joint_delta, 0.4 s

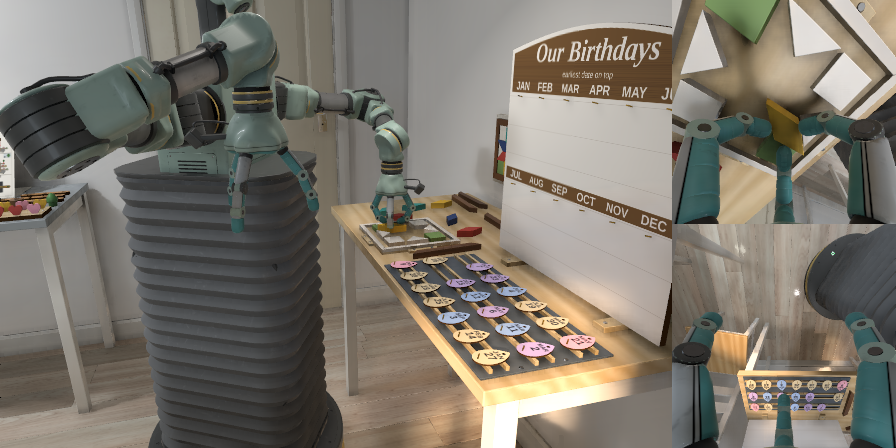R joints 99 81 -71 139 -118 135 101, 275 -353 258, 0 0 -100, 0 100 0, 142, tips 0 -82 147, 71 41 147, -71 41 147. L joints 81 60 -102 127 -132 89 -41, 369 269 32, 0 -3 -100, 10 -99 3, 32, tips 0 26 133, 20 -12 132, -19 -11 132. Torso joints 318. Base. Camera 604 -1030 468, -28 91 -31, 96 28 -4

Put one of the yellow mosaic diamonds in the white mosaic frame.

L494500485494493472511485t500495498i498505498m502502499 B500500500
